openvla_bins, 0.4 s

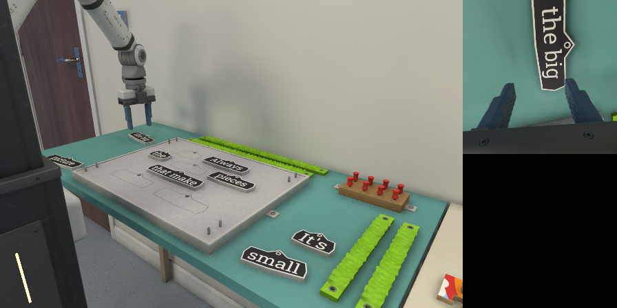R -311 -102 1136, 0 93 36, 76 -24 60, 57. Base. Camera 1183, 0 -93 -36

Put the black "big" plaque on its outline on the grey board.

108 130 174 128 133 130 131 128 128 128
